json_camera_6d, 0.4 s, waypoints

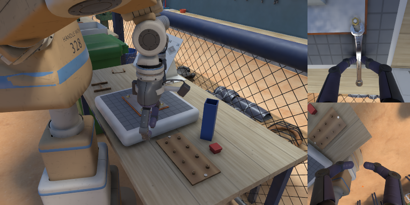R -8 73 562, 0 87 50, -24 48 -84, 21, tips 0 -19 130, 0 19 131. L 32 -91 1185, 2 87 49, -53 -41 75, 7, tips 0 13 145, 0 -11 146. Base. Camera 599, -1 -87 -50
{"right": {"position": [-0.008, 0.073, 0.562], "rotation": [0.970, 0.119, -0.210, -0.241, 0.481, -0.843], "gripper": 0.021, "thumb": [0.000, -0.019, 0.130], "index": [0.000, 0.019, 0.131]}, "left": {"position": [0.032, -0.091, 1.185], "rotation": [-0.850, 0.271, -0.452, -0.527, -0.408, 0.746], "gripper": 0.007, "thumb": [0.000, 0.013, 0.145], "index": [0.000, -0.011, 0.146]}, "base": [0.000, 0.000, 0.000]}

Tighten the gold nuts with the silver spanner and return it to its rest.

{"right": {"position": [-0.008, 0.073, 0.562], "rotation": [0.970, 0.119, -0.210, -0.241, 0.481, -0.843], "gripper": 0.021, "thumb": [0.000, -0.019, 0.130], "index": [0.000, 0.019, 0.131]}, "left": {"position": [0.037, -0.085, 1.175], "rotation": [-0.909, 0.215, -0.358, -0.417, -0.439, 0.796], "gripper": 0.000, "thumb": [0.000, -0.003, 0.138], "index": [0.000, 0.011, 0.134]}, "base": [0.000, 0.000, 0.000]}
